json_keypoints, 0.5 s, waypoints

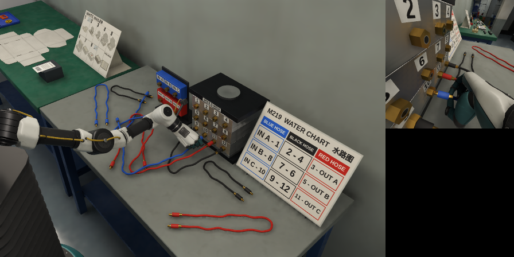R 415 -776 892, 38 -34 -86, -68 -73 -1, 0, tips 14 36 105, 19 55 109, 6 45 62, -10 43 56, -22 42 50. Base. Camera -836 -872 2010, 77 7 -64, 10 -99 1
{"arm": {"points": [370.2, -735.3, 995.1, 422.3, -768.5, 891.7, 408.6, -783.1, 891.5], "thumb": [14.3, 36.0, 105.5], "index": [18.6, 55.2, 108.5], "middle": [6.4, 44.8, 62.2], "ring": [-10.5, 43.0, 55.6], "little": [-21.7, 42.0, 50.4]}, "base": [0.0, 0.0, 0.000]}

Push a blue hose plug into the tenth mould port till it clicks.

{"arm": {"points": [375.0, -734.5, 1001.4, 427.5, -767.7, 898.2, 413.9, -782.4, 898.0], "thumb": [19.6, 54.0, 95.5], "index": [22.6, 38.2, 96.5], "middle": [6.4, 44.5, 62.7], "ring": [-10.7, 43.4, 55.4], "little": [-21.2, 41.2, 50.5]}, "base": [0.1, 0.0, 0.000]}
